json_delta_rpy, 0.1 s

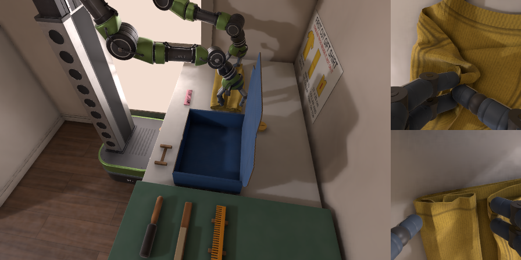R 633 -118 37, 7 0 -100, -99 8 -7, 67, tips 0 -42 145, 12 42 147, -12 42 147. L 588 155 33, -35 -1 -94, 92 20 -34, 0, tips 0 5 141, 12 -6 144, -12 -5 143. Base. Camera 625 -883 730, -14 63 -76, 98 19 -2

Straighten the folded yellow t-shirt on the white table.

{"right": {"position": {"x": -1.6, "y": 0.1, "z": 2.0}, "rotation": {"roll": -0.4, "pitch": 1.0, "yaw": 0.0}, "grip": 0.47, "thumb": {"thumb_x": 0.0, "thumb_y": 4.1, "thumb_z": 0.0}, "index": {"index_x": 0.0, "index_y": -2.9, "index_z": 0.0}, "middle": {"middle_x": 0.0, "middle_y": -3.3, "middle_z": 0.0}}}
